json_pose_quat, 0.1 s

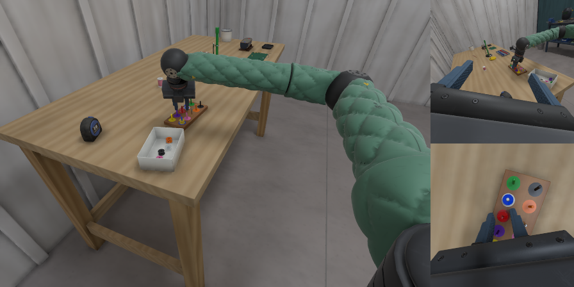R 870 -296 38, 36 -16 -92, -44 -90 -1, 30. L 818 183 308, 24 -97 -7, -90 -19 -40, 110. Camera 139 -42 457, 69 -38 -62, -48 -88 0
{"right": {"position": [0.870, -0.296, 0.038], "rotation": [0.038, 0.954, -0.221, 0.197], "gripper": 0.030}, "left": {"position": [0.818, 0.183, 0.308], "rotation": [0.302, 0.473, -0.559, 0.611], "gripper": 0.110}}

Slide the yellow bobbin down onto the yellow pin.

{"right": {"position": [0.869, -0.295, 0.057], "rotation": [0.038, 0.954, -0.221, 0.198]}, "left": {"rotation": [0.302, 0.472, -0.559, 0.611]}}
